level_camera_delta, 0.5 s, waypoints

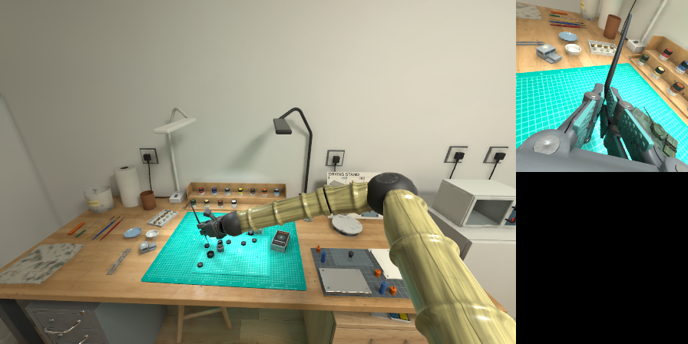R -237 557 713, -67 51 54, 63 -1 78, 7. Base. Camera 646, 0 38 93, 100 0 0

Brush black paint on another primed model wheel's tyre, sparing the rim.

R500503502500500500493 B500500500
